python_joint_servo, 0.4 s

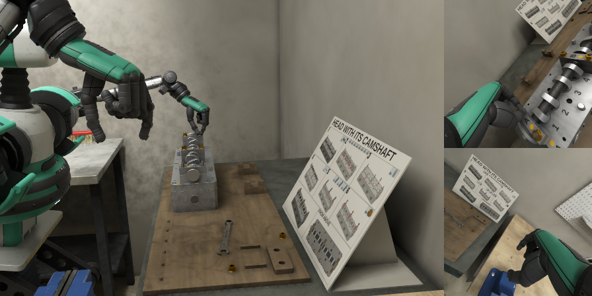R joints 110 87 -45 120 -81 107 -147, 347 -348 1215, 0 0 -100, 100 1 0, 30, tips 15 16 125, 15 78 126, 6 44 74, -10 40 66, -22 39 59. L joints 95 97 -77 84 113 -67 -37, 456 558 1007, 4 -2 -100, -93 36 -4, 0, tips 22 -42 122, 17 -54 124, 7 -44 65, -10 -40 58, -21 -40 52. Torso joints 222. Base. Camera 462 -944 1341, 5 97 -26, 100 -6 -5
right.servo_j([1.915, 1.527, -0.788, 2.102, -1.414, 1.862, -2.558])
right.gripper.move(0.030)
right.move_thumb(0.015, 0.016, 0.125)
right.move_index(0.015, 0.078, 0.126)
right.move_middle(0.006, 0.044, 0.074)
right.move_ring(-0.010, 0.040, 0.066)
right.move_little(-0.022, 0.039, 0.059)
left.servo_j([1.654, 1.686, -1.343, 1.460, 1.967, -1.168, -0.646])
left.gripper.move(0.000)
left.move_thumb(0.022, -0.042, 0.122)
left.move_index(0.017, -0.054, 0.124)
left.move_middle(0.007, -0.044, 0.065)
left.move_ring(-0.010, -0.040, 0.058)
left.move_little(-0.021, -0.040, 0.052)
torso.move(0.222)
base.move(0.000, 0.000, 0.000)

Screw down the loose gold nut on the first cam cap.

right.servo_j([1.916, 1.521, -0.787, 2.103, -1.416, 1.866, -2.553])
right.move_little(-0.021, 0.039, 0.060)
left.servo_j([1.662, 1.443, -1.300, 1.033, 2.142, -1.578, -1.302])
left.gripper.move(0.001)
left.move_thumb(0.017, -0.048, 0.120)
left.move_index(0.018, -0.044, 0.121)
left.move_middle(0.007, -0.045, 0.063)
left.move_ring(-0.010, -0.041, 0.057)
base.move(0.000, 0.000, 0.001)
